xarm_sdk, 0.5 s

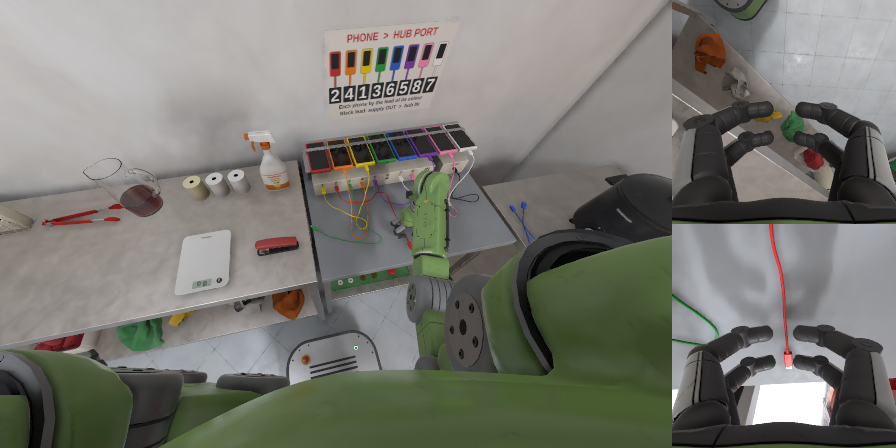R 446 -351 28, 0 0 -100, -5 -100 0, 19, tips 19 -18 131, 18 17 130, -18 18 130, -18 -18 130. L 176 555 103, 0 0 -100, -71 71 0, 21, tips 18 18 131, 18 -18 130, -18 -19 130, -18 19 131. Base. Camera 100 -13 742, 52 -11 -85, -20 -98 0
right.set_servo_cartesian([445.9, -350.9, 28.3, 179.9, 0.1, -2.8])
right.set_gripper_position(128)
right.move_thumb(18.7, -18.0, 130.8)
right.move_index(18.4, 17.1, 130.1)
right.move_middle(-18.4, 17.6, 130.3)
right.move_ring(-18.4, -17.7, 130.5)
left.set_servo_cartesian([176.0, 554.9, 103.4, 179.9, 0.1, -134.9])
left.set_gripper_position(140)
left.move_thumb(18.4, 18.5, 130.7)
left.move_index(18.4, -18.4, 130.3)
left.move_middle(-18.4, -18.8, 130.3)
left.move_ring(-18.4, 18.7, 130.6)
base.move(0.0, 0.0, 0.0)

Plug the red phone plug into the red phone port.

right.set_servo_cartesian([424.2, -355.4, -3.4, 180.1, 0.1, -1.1])
right.set_gripper_position(102)
right.move_thumb(18.7, -14.0, 130.8)
right.move_index(18.4, 15.1, 130.2)
right.move_middle(-18.4, 15.6, 130.3)
right.move_ring(-18.4, -14.7, 130.5)
left.set_servo_cartesian([175.5, 554.7, 103.5, 180.0, 0.1, -134.9])
left.set_gripper_position(138)
left.move_thumb(18.4, 17.7, 130.1)
left.move_index(18.4, -18.5, 130.2)
left.move_middle(-18.4, -19.1, 130.2)
left.move_ring(-18.4, 18.6, 130.6)
base.move(0.2, 0.0, 0.0)
